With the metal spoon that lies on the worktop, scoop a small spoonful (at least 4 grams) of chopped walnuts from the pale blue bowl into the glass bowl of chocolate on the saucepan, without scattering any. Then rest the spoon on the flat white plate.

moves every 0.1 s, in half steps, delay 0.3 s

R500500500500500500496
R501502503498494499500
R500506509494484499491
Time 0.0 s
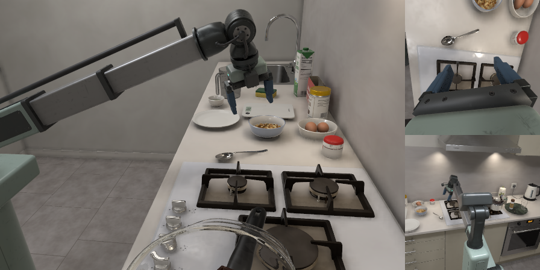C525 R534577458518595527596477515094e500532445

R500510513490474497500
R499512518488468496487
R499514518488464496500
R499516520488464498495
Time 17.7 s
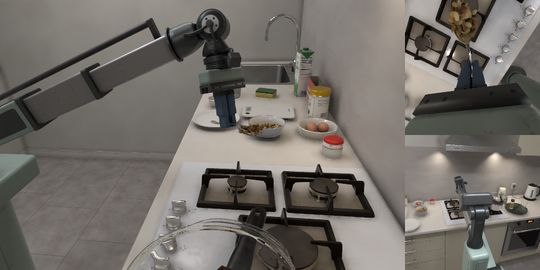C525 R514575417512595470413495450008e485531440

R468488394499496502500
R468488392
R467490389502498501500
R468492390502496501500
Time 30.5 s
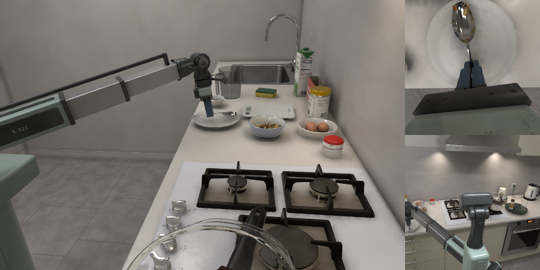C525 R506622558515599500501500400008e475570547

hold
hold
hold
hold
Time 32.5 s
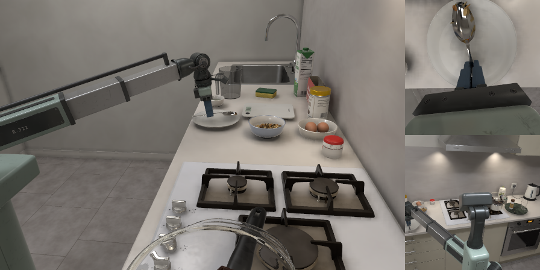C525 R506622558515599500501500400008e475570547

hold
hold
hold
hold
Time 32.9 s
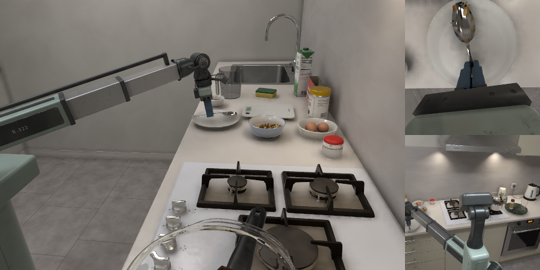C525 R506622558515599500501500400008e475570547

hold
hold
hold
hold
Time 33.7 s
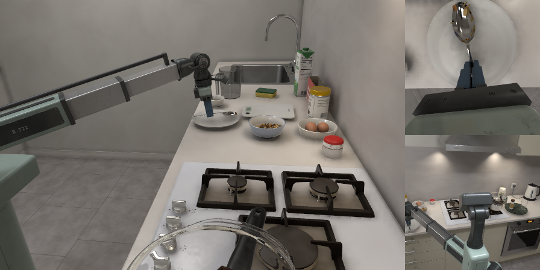C525 R506622558515599500501500400008e475570547

hold
hold
hold
hold
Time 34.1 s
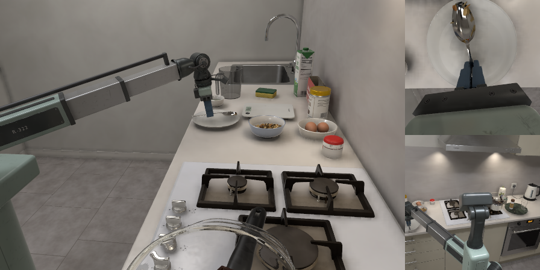C525 R506622558515599500501500400008e475570547

hold
hold
hold
hold
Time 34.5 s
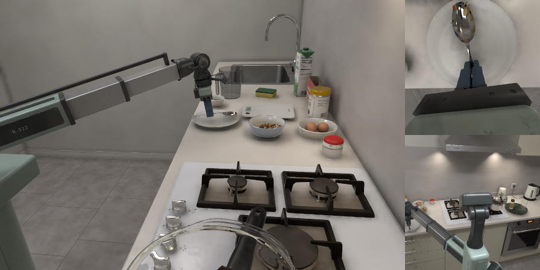C525 R506622558515599500501500400008e475570547

hold
hold
hold
hold
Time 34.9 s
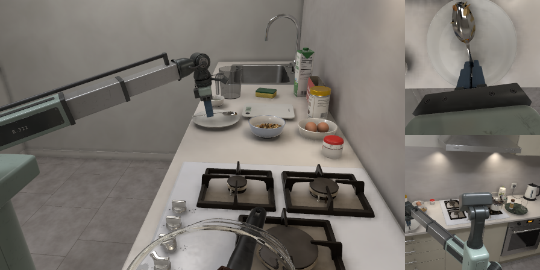C525 R506622558515599500501500400008e475570547

hold
hold
R500502500
R501506498
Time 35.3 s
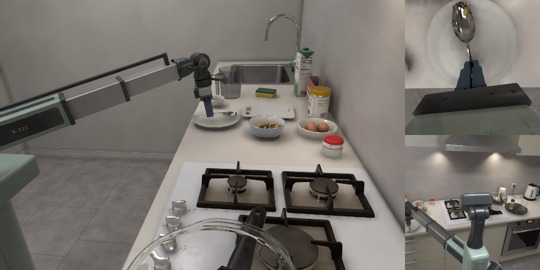C525 R506622558515599500501500400008e475570547

R501508498
R500508500
R500508500499500502500
R502508501
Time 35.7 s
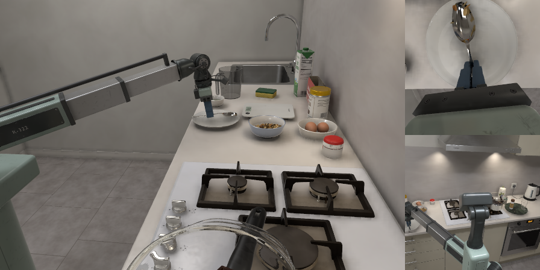C525 R506623557515599500501500400008e475571547

R502508501
R500508500
R500508500
R500500500
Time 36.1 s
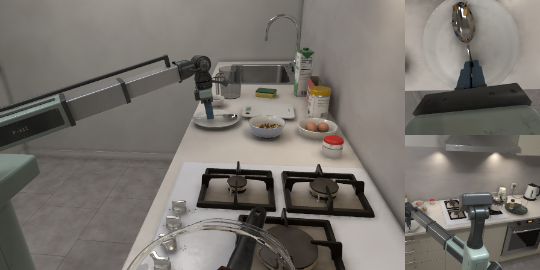C525 R506625558514599500501499400008e476572547

hold
hold
hold
hold
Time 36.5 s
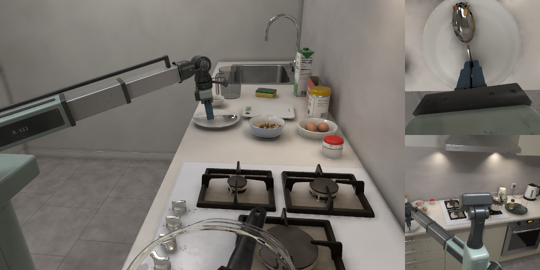C525 R506625558514599500501499400008e476573547

hold
R500500500502500501522
hold
hold
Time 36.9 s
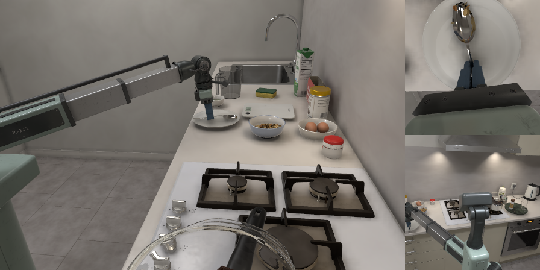C525 R506625558514599500501499400008e476573547

hold
hold
hold
hold
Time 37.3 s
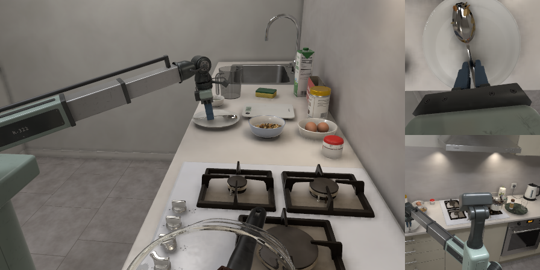C525 R506625558514599500501500400020e476573546

hold
hold
hold
hold
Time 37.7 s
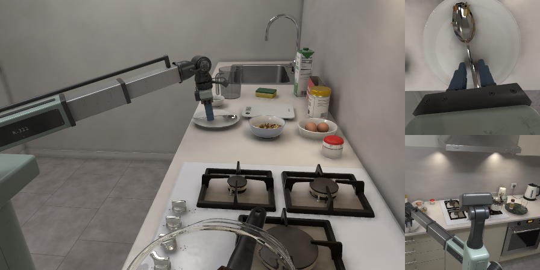C525 R506625558514599500501500400030e476573547

hold
hold
hold
hold
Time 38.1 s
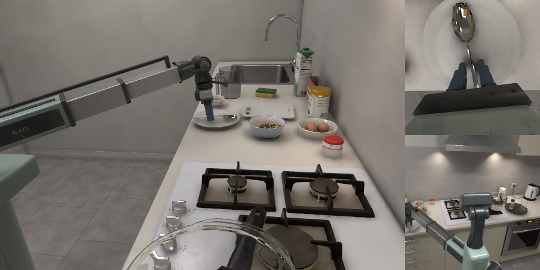C525 R506625558514599500501500400030e476573547

R496488498
R492472498500500500503
R484450500
R477434501500500500513
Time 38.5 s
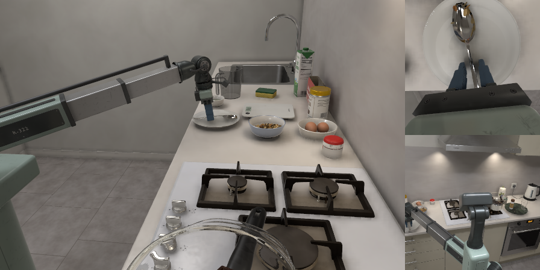C525 R506625558514599500501500400030e476573547

R466424500
R455420499498500499514
R450418500499500497500
R450420500501500498511
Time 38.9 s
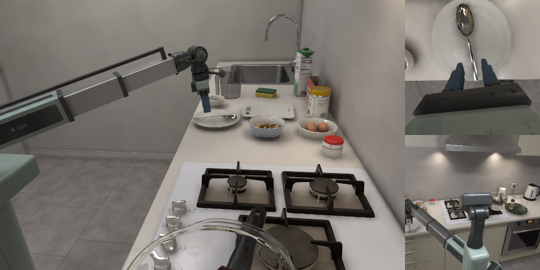C525 R502614557514599500501500400043e473564546

R454428500
R459436501500500500503
R470454500
R482472499
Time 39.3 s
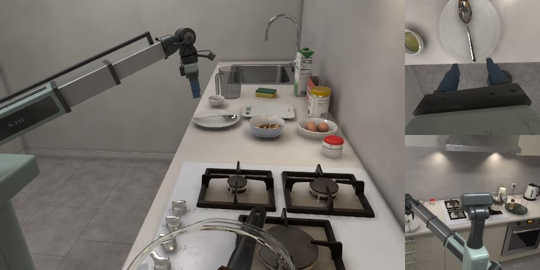C525 R492597557515599500501500400063e463550546

R491488500
hold
hold
hold
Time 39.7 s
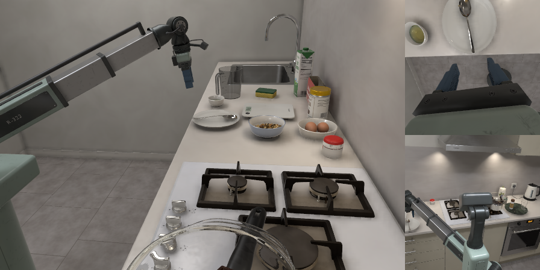C525 R486588557515599500501500400066e457541546

hold
hold
hold
hold
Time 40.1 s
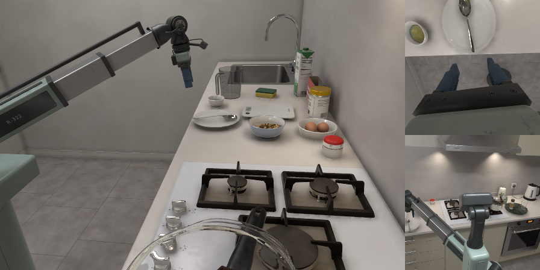C525 R486588557515599500501500400066e457540546

hold
hold
hold
hold
